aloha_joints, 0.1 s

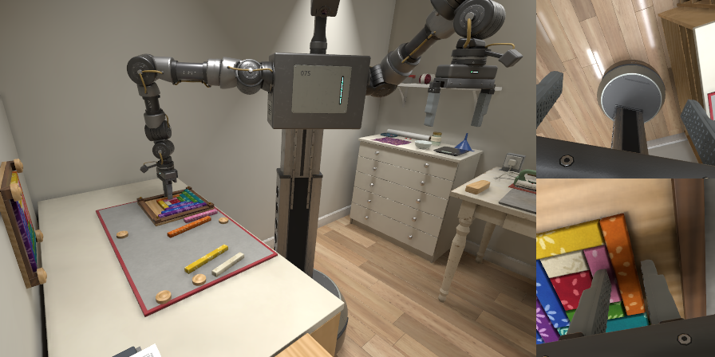R joints 23 98 -123 108 10 -10 -38, 11 -612 47, 1 0 -100, -85 -53 0, 30. L joints 129 12 -127 79 -72 42 151, 589 183 469, 0 0 -100, 0 -100 0, 110. Torso joints 860. Base. Camera 1197 -325 562, -93 12 -35, 12 99 3
[2.254, 0.211, -2.213, 1.375, -1.251, 0.741, 2.634, 1.00, 0.409, 1.709, -2.144, 1.879, 0.168, -0.180, -0.659, 0.27, 0.860, 0.000, 0.000, 0.000]

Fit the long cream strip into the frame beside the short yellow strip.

[2.254, 0.213, -2.213, 1.376, -1.251, 0.740, 2.635, 1.00, 0.412, 1.735, -2.127, 1.906, 0.146, -0.185, -0.667, 0.27, 0.860, 0.000, 0.000, 0.000]
